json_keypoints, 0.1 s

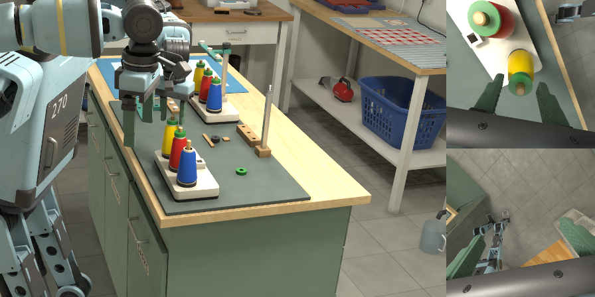R 400 -407 432, 0 0 -100, 0 -100 0, 110. L 313 264 172, 0 0 -100, -98 19 0, 49. Base. Camera 714 -1513 936, -12 90 -42, 98 17 8
{"right": {"points": [400.4, -407.2, 551.8, 400.3, -342.4, 431.7, 400.4, -472.4, 432.0]}, "left": {"points": [313.6, 263.8, 292.3, 279.3, 270.5, 172.5, 346.8, 257.6, 172.1]}, "base": [0.0, 0.0, 0.000]}

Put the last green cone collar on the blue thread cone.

{"right": {"points": [400.5, -407.2, 551.8, 400.3, -342.5, 431.6, 400.4, -472.5, 431.9]}, "left": {"points": [318.2, 264.2, 315.3, 284.1, 270.9, 195.5, 351.6, 258.0, 195.2]}, "base": [-0.2, 0.1, 0.000]}
